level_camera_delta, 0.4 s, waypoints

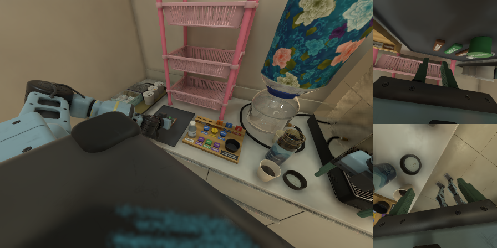R 444 387 129, 0 100 0, 30 0 -95, 100. L -99 488 561, 34 53 78, -92 -1 40, 29. Base. Head 39 43. Camera 549, 0 68 73, 100 0 0

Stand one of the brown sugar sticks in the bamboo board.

R500500500500500500500 L499538497500501500500 B500500500
